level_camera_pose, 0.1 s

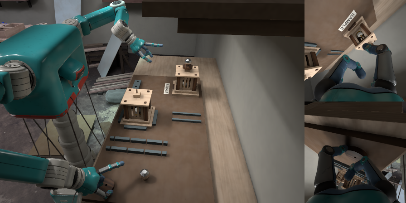R -167 640 389, 47 81 34, -59 0 81, 48, tips 0 -32 123, -17 0 79, 0 30 124, -93 0 111. L -16 454 1019, 70 71 -8, 12 -1 99, 50, tips 0 32 123, -17 0 79, 0 -32 123, -93 0 111. Camera 671, -1 59 81, 100 1 0
R458660347547581534441500581048t500500500i500500500m500500500r500500500 L496614505570571492512499599050t500500500i500500500m500500500r500500500

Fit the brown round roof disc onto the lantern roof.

R459653349546581535440500580034t500509497m500486495r501500500 Lr498500498
